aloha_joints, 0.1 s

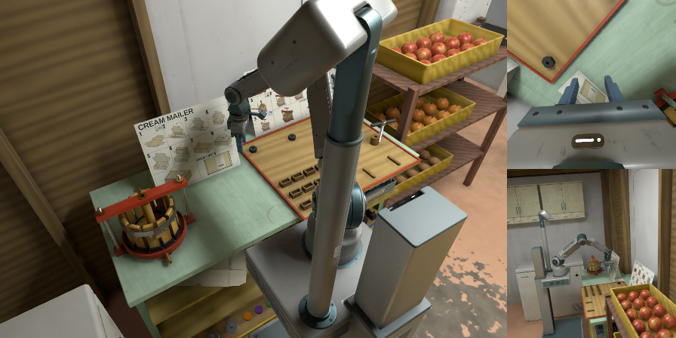R joints 30 50 44 94 -41 54 -22, 611 -6 150, -1 0 -100, -78 62 1, 49. Torso joints 562. Base. Camera -379 450 1005, 66 -33 -67, -49 -87 -5
[0.530, 0.870, 0.774, 1.640, -0.714, 0.943, -0.391, 0.45, 0.562, 0.000, 0.000, 0.000]

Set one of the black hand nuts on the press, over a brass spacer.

[0.550, 0.996, 0.764, 1.468, -0.774, 0.993, -0.644, 0.45, 0.562, 0.000, 0.000, 0.000]
